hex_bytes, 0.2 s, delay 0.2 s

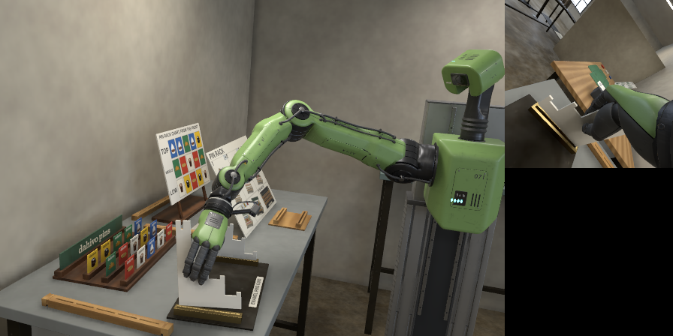R -82 451 863, -29 94 -16, -2 -17 -98, 0, tips 16 41 123, 22 56 126, 4 56 125, -12 58 122. Base. Camera 552, 2 23 97, 100 -7 0

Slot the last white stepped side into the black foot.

8068078038077F7809FF1800800800800800800800800800800800800800800800
